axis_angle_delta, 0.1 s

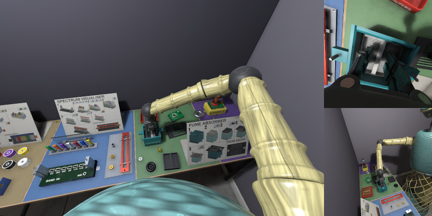R 621 133 83, 0 0 -100, 28 -96 0, 42. Base. Head 6 46. Camera 131 8 850, 69 7 -72, 10 -99 0

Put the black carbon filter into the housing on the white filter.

position: -0.1 -0.1 3.3; rotation: 0.45 -0.89 0.07 0.1
base: 0.0 0.0 0.0
head: 0.1 0.0
